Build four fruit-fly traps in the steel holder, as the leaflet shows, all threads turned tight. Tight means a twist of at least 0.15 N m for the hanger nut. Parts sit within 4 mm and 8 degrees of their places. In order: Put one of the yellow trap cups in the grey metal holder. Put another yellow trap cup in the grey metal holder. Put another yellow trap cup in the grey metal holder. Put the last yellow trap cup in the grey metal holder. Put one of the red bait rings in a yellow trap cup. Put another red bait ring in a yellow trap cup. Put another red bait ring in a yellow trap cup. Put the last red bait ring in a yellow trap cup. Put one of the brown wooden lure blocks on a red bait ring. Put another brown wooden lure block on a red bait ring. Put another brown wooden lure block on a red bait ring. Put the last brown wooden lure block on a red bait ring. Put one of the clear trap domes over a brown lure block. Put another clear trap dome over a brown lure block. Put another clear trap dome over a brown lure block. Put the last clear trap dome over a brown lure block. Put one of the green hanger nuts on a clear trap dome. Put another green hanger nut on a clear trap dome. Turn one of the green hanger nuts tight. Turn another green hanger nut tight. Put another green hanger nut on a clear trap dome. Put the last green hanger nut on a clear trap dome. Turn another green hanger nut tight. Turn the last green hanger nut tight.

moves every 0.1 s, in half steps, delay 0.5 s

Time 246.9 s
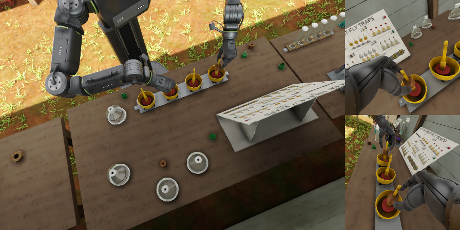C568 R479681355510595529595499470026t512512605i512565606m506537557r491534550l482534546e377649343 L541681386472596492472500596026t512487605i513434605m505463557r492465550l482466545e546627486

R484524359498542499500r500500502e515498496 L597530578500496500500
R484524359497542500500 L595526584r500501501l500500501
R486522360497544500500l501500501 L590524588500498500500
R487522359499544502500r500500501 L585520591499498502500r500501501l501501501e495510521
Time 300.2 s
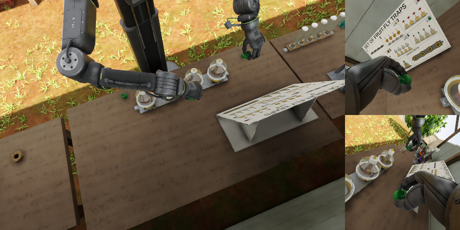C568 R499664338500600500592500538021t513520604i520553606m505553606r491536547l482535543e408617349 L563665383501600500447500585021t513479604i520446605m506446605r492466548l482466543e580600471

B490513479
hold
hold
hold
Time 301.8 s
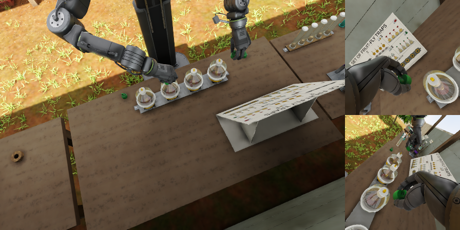C568 R480664354500600500599500517021t513520604i520553606m505553606r491536547l482535543e393617384 L551665383500600500467500594021t512479604i520446605m505445606r492464547l482465543e586600465

R498504520500482500500 L466498503500492500500
R499506526500476500500 L453498504500488500500
R499506529500472500500 L447498506500486500500
R499504529500470500500 L447498506500488500500t502491498
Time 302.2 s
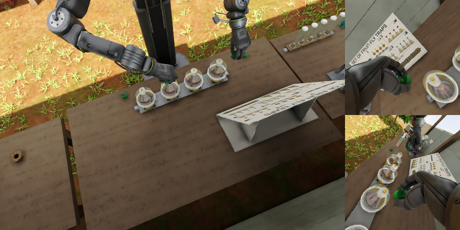C568 R480664354500600500598500517021t513520604i520553606m505553606r491536547l482535543e393617384 L551665383500600500467500594021t512479604i520446605m505445606r492464547l482465543e586600465

R499502526500474500500 L455504505500490500500
R498504523500478500500 L463510504500492500500
R499510516500484500500 L478514504
R499514512500490500500 L488514504
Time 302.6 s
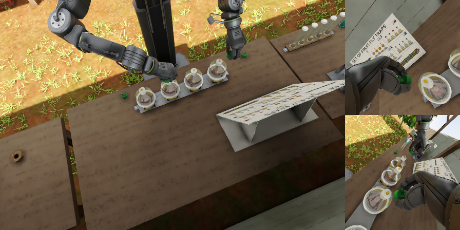C568 R480665358500600499596500529021t513520604i520553606m505553606r491536547l482535543e394618384 L545665384500600500461500592021t512479604i520446605m505445606r492464547l482465543e585601460

hold
R499506504
hold
R499500502
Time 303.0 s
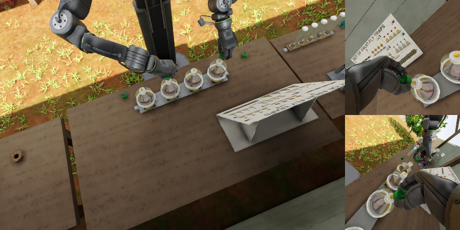C568 R480666361500600499591500542021t513520604i520553606m505553606r491536547l482535543e395619384 L538667384500600500456500590021t513479604i520446605m505446606r492464547l482465543e582603456

hold
hold
R499500502501500498500 L499502502
R499502502 L497506500500500497500
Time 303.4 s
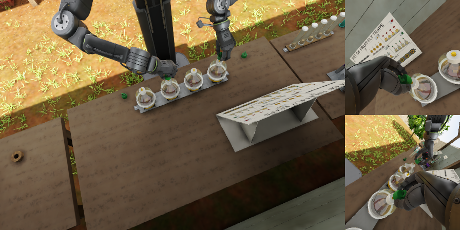C568 R480668362500600499590500544021t513520604i520553606m505553606r491536547l482535543e395619384 L538668384500600500456500590021t513479604i520446605m505446606r492464547l482465543e582604455

R499506502504500498500 L496510499
R499510502 L496512499
R498512503 L499512502t500491498
R498514503 L500512503e496502495
R499514502 L500512503e496502495
R499510502 L499510502e496504495
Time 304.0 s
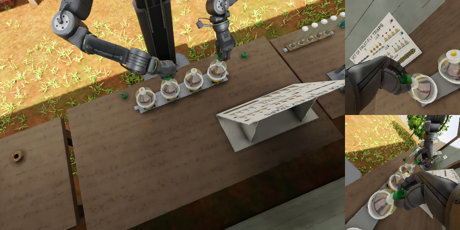C568 R480669362501600500590499544021t513520604i520553606m505553606r491536547l482535543e395620385 L537669384501600500456500590021t513479604i520446605m505446606r492464547l482465543e581605455

R499506502 Le496502495
hold
L499500502
hold
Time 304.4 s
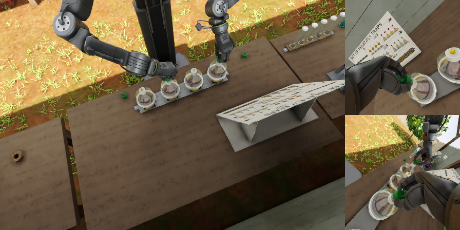C568 R479671362501600502590498544021t513520604i520553606m505553606r491536547l482535543e395621385 L537671384502600500456501590021t513479604i520446605m505446606r492464547l482465543e581605454

hold
R500500503497510500500t502516496i499492497m500491496 L499500502500514500500t501486496i498508497m500507497
R500500503496522502500t503522494i498490496m499488495 L499500502499534502500t501480494i498511496m500510496
R500500503496546502500i498490496 L499500502500570503500t501479494
R499500502499564502500t503522493i498490496m499488495 L500502503500602503500i499511497e526464543
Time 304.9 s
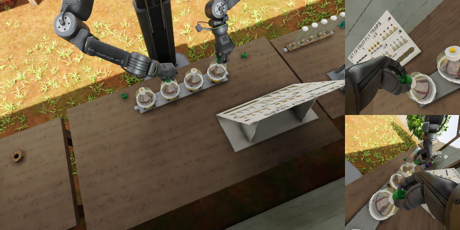C568 R479672362501600501590498544021t513520604i520553606m505553606r491536547l482535543e395621385 L537672384502600500456501590021t513479604i520446605m505446606r492464547l482465543e581605454

R499500502500574500500t502522493 L499502504502618501500
R500500500501576498500e467490509 L499502504500620503500
R500498500500572497500 L499500502499612502500
R498498499500564497500 L502500497496598502500e494470484
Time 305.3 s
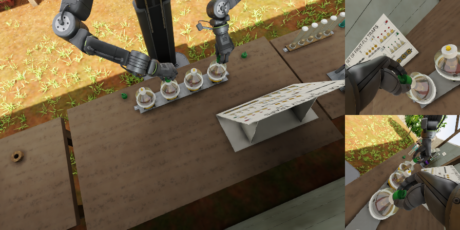C568 R480672362500600500594500533019t514520605i520552605m504552605r491536547l482535543e393621386 L537672384501600500473500596020t513479604i520446605m505447605r492464547l482465543e582604457

R500498500501560498500 L502500494497588500500e496518492
R500500500500562500500 L501500496499594502500
R499500502500570500500 L499500502499610502500
R499500502500580500500t500522493 L498500503499626504500
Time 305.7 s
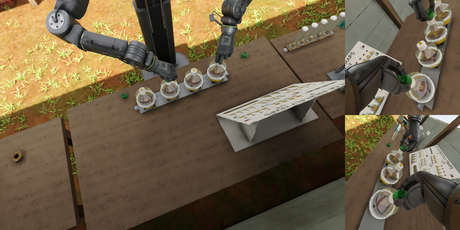C568 R480672362499600499600501491019t514521605i520552605m504552605r491536547l482535543e387620388 L537673385501600502540498592019t512479604i520447605m505447605r492464547l482465543e585595460

R500500500498586499500 L495500504501636506500e453548431
R498500499498586499500 L495500504502634504500e440530411
R498500499498580499500 L495500504502624504500e433504404
R497498500498564499500e533516494 L495500504500600503500e440486419
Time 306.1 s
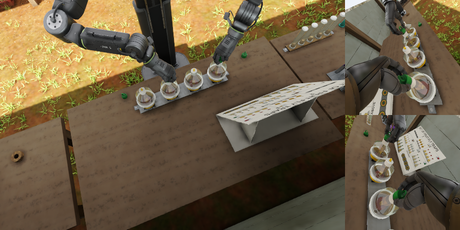C568 R479672361499600500587501451019t514521605i520552605m504552605r491536547l482535543e386622389 L537672384503600500587498550019t513479604i520447605m505447605r492464547l482465543e583600458

R499500502 L496500502502562501500
R499500502500518500500
hold
hold
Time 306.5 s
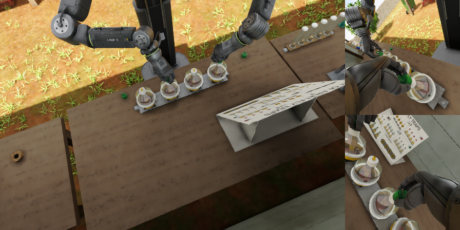C568 R479672361500600500554500416019t513521605i520552605m504552606r491536547l482535543e390627390 L537672384501600500598499478019t513479604i520447605m505447605r492464547l482465543e575605446

hold
hold
hold
R499500502500496500500t501512497i499495498m500493497 L498500503500496500500t501488497i499506498m500505498
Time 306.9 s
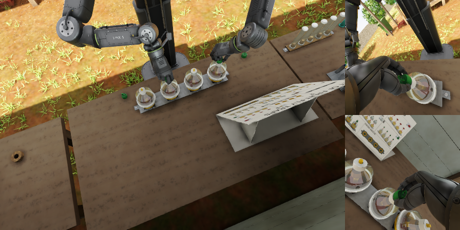C568 R479672361500600500544500410019t513521605i520552605m504553606r491536547l482535543e393628389 L537672384500600500592500460019t513479604i520447605m505447605r492464547l482465543e571603440

R499500502500490500500t500501500i500499500m500499500 L499500504500490500500t500499500i500501500m500501500
R499500502500476500500t500499500i500501500m500501500 L499500504500470500500t500501500i500499500m500499500
R499500502500458500500t500499500i500501500m500502500 L500500503500448500500t500501500i500498500m500498500
R498500503500432500500t500499500i500502500m500502500 L499500502500414500500t500501500i500497500m500498500e544488555
R500500503501408498500t499498500i500503500m500503500 L499498502500386500500t500502500i500497500m500497500
R498498503501394498500t499494499i500507500m500508499r500500501l500499502 L500498503500370500500t500506500i500493500m500493500r500501502l500501502e552462576
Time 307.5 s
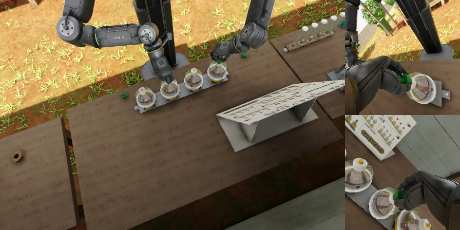C568 R479672361500600500546500411021t513520605i520553605m504553606r491536547l482535543e392628389 L537672384500600500592500462021t513480605i520446605m505446605r492464547l482465543e571603440

R499496502500394497500t499496499i500507500r500498505l500499503 L500498503499368502500t500504500r500501503l500501504
R500494500499414494500t500499500m501505500r500499503 L498496503498392503500t500501500i499496500l500501503
R501494498501438496500t500502500r500499505l501499504 L496496502497422505500r500501505l501502503e506446512
R501496498500456497500r500499504 L496496502498444503500l501501504
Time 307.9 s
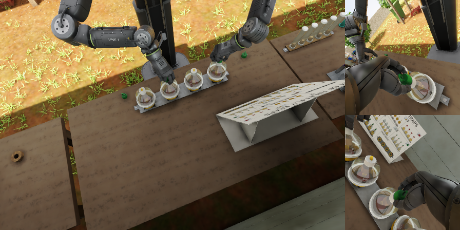C568 R479673361499600500573501432025t513518605i520555605m504555606r491536547l482535543e388624389 L537673384501600500600499503026t512482605i521443605m505444605r492464547l482465543e578601448

R500498500500464500500l501499503 L496498502499454502500r500500504
R499498502500466500500r500499502 L499498502500458500500r500500502
R499498502500466500500l500500501 L499498504500458500500e468432465
R500498503500460500500r500500501 L495498507502454501500r500500501e495484497
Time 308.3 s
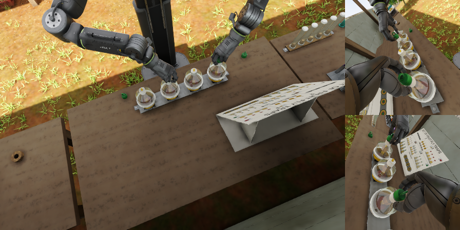C568 R479672362500600500598500478035t512515604i520562605m505562605r491535551l482533546e386618388 L537673384501600500577499564034t512485605i520437605m505438605r492466551l482467546e583593456

R500500503500448500500 L494498505502436501500e526554533
R500498503500436500500 L500498503500418500500e535590544
R500498503500422500500 L508496499497398498500
R500498503498408499500e571500479 L510494497494382498500e501572496
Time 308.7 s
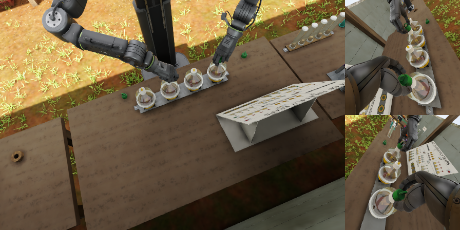C568 R479672361500600500600500502034t512516604i520562605m505562606r491533555l482533549e388618387 L537673384501600500555499583034t512484605i520437605m505438605r492466555l482467550e579581452

R500498503501400498500e580484476 L505494496494374498500e480554469
R499498504501402498500e586466472 L500496497496378499500e465532441
R499496502501420498500e575462477 L497498500497400498500
R499496502498452499500 L498498503498438499500
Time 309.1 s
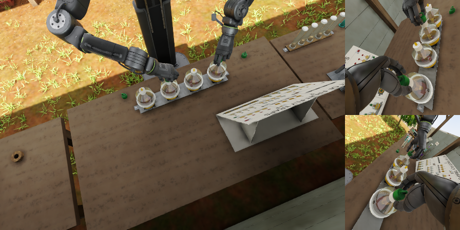C568 R479672361499600500594501533034t512516604i520562605m505562606r491534555l482533550e393619385 L537673385500600503520497598034t512484605i520437605m505438605r492466555l482467550e583591457

hold
hold
hold
hold
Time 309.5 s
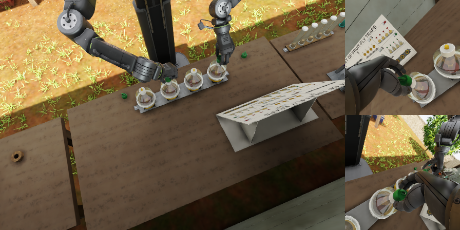C568 R479672361500600501560499580034t512516604i520562605m505562606r491534555l482533550e406615381 L537672384500600500448500586034t512484605i520437605m505438605r492466555l482467550e580598451

R500500500
hold
Rt500504500i500496500m500494499 Lt500494500i500505500m500505500
R498498503500502500500e502490497 L500498503500504500500
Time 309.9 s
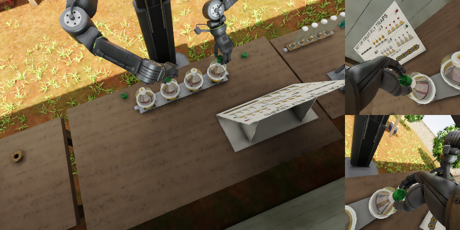C568 R479672362500600500556500583034t512516604i520562605m505562606r491534555l482533550e408613380 L537672384500600500442500582034t512484605i520437605m505438605r492466555l482467550e578598448

R498498503500506500500t500504500i500496500m500495500e501488496 L500498503500506500500t500494500i500505500m500505500
R498498503500508500500t500504500i500496500m500496500e498484496 L500498503500508500500t500495500i500505500m500505500
R498500503500514500500i500496500m500496500 L499498502498514499500t500499500i500503500m500502500
R499500502500526500500t500504500i500496500m500497500 L499498502498528499500t500492498i500503499m500503498r500500499
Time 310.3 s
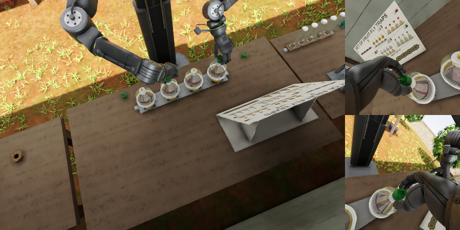C568 R479672361500600500556500583030t513518604i520561605m505560605r491534555l482533550e408613380 L537672384500600500442500582029t512482605i520440605m505440605r492466555l482467550e578598448

R499500502500548500500t501504499i500499499m500498499 L499500502500552500500t501484495i499505498m500506497r500500497l500500498
R499500502499578502500t501511497i499496499m500496498r500500498l500501498 L499500502500586500500t502478492i499508497m500509496e526476543
R499500502499604502500t503518495i499493498m500492497l501500498 L498498503500612500500t501480493l501500498
R498498503500618500500t503519494i499491498m500491497r500500497l501500498 L498500503502628501500i499510497m500511496r500500498l501500498
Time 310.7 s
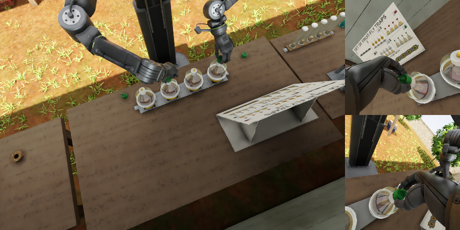C568 R479672362500600500561500579023t512521604i520556605m505555605r491534555l482533550e407611379 L537672384500600500448500585023t513479605i520444605m505444606r492466555l482467550e579598449

R498498503500610497500t503519494i499490497m499490496l501501498 L498498503500620500500r500500498e503444510
R500498503501588496500i498489497r500500498l501500498 L500496500498596503500i499509498r500500498l500500498
R500498503501566496500r500500498l500500498 L500498497496570502500e476436468
R500498503501552496500r500500498l500500498 L502498497497554500500t501480493m499510497r499500498l500500498e476452468
